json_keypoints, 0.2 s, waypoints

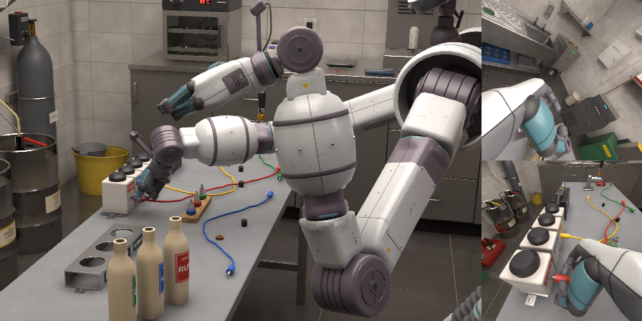R 954 83 839, 44 27 -86, 12 -96 -24, 3, tips 25 40 132, 27 72 135, 9 56 78. L 477 661 1304, 90 -20 -39, -10 -96 27, 20, tips 24 -30 133, 25 -87 135, 9 -54 93. Base. Camera -229 1807 1586, 42 -86 -28, -89 -45 1
{"right": {"points": [900.6, 50.9, 942.0, 952.3, 94.3, 842.1, 955.1, 72.2, 836.6], "thumb": [24.5, 40.4, 132.3], "index": [27.4, 71.7, 135.1], "middle": [8.8, 55.7, 78.4]}, "left": {"points": [369.6, 685.1, 1351.3, 475.2, 641.6, 1309.4, 479.1, 680.0, 1298.5], "thumb": [24.0, -30.0, 133.3], "index": [25.2, -86.6, 135.2], "middle": [8.6, -54.4, 92.8]}, "base": [0.0, 0.0, 0.000]}

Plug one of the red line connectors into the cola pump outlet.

{"right": {"points": [908.8, 52.7, 942.0, 960.5, 94.7, 841.7, 962.9, 75.4, 836.9], "thumb": [29.5, 66.4, 118.3], "index": [32.9, 47.6, 118.9], "middle": [8.8, 56.6, 77.6]}, "left": {"points": [371.0, 684.2, 1351.4, 476.6, 640.7, 1309.3, 480.4, 679.4, 1298.3], "thumb": [24.0, -29.3, 132.5], "index": [25.2, -86.8, 135.3], "middle": [8.1, -54.1, 93.6]}, "base": [0.3, -0.2, 0.000]}
